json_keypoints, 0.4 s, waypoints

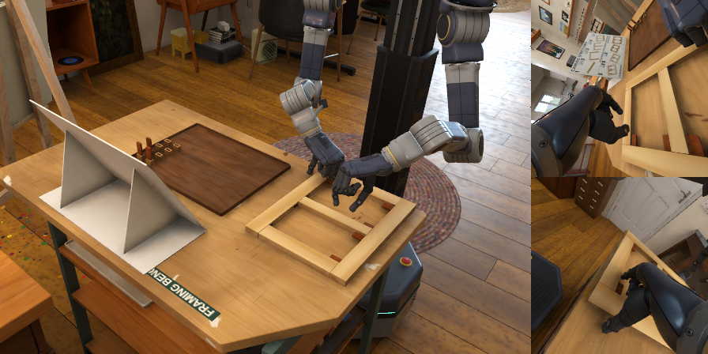R 359 38 17, 0 0 -100, -3 100 0, 66, tips 15 -9 124, 15 101 125, 6 43 74, -9 39 64, -22 40 58. L 539 194 112, 39 -2 -92, -41 89 -19, 12, tips 15 -28 124, 15 -66 126, 6 -44 74, -10 -40 66, -22 -39 60. Base. Camera 1346 594 778, -65 -51 -56, -63 77 3
{"right": {"points": [359.0, 38.0, 136.8, 360.0, -5.5, 16.9, 357.2, 81.0, 16.7], "thumb": [14.9, -9.3, 123.6], "index": [14.6, 100.8, 125.2], "middle": [6.1, 43.4, 73.7], "ring": [-9.5, 39.2, 64.4], "little": [-21.9, 39.5, 58.2]}, "left": {"points": [492.7, 197.2, 222.4, 532.5, 208.6, 108.7, 545.5, 180.2, 114.8], "thumb": [15.4, -27.9, 124.5], "index": [15.5, -66.1, 125.6], "middle": [6.1, -43.5, 74.1], "ring": [-10.1, -40.3, 65.8], "little": [-21.7, -39.3, 59.7]}, "base": [0.0, 0.0, 0.000]}

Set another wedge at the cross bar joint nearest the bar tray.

{"right": {"points": [358.9, 37.9, 188.2, 360.0, -5.5, 68.2, 357.2, 81.0, 68.1], "thumb": [14.9, -9.5, 123.6], "index": [14.6, 102.9, 124.5], "middle": [5.7, 43.5, 73.6], "ring": [-9.9, 39.7, 65.3], "little": [-20.9, 38.6, 59.5]}, "left": {"points": [492.7, 197.3, 222.4, 532.5, 208.8, 108.7, 545.6, 180.2, 114.9], "thumb": [16.1, -27.7, 124.5], "index": [15.3, -65.3, 125.5], "middle": [5.8, -43.7, 74.1], "ring": [-10.1, -40.3, 65.9], "little": [-20.6, -38.7, 59.9]}}
